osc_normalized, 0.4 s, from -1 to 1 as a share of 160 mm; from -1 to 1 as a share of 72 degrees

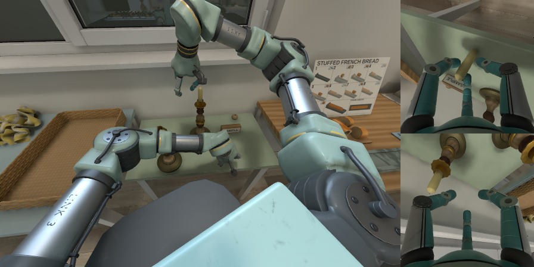R 554 -218 1047, 36 1 -93, 33 93 14, 48, tips 0 -32 146, 28 16 147, -28 16 146. L 332 -331 768, 14 -46 -88, -23 84 -48, 34, tips 0 28 147, 20 -12 148, -21 -12 148. Base. Head -29 48. Camera 95 -41 1318, 59 -32 -74, -48 -88 0

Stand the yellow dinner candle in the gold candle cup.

[0.000, 0.000, 0.000, 0.000, 0.000, 0.000, 0.32, 0.000, 0.000, 0.000, 0.000, 0.000, 0.000, 0.000, 0.000, 0.000, 0.000, 0.000, 0.000, 0.000, 0.000, 0.000, 0.81, 0.000, 0.000, 0.000, -0.038, 0.019, -0.008, 0.041, 0.029, -0.015, 0.000, 0.000, 0.000, 0.000, 0.000]
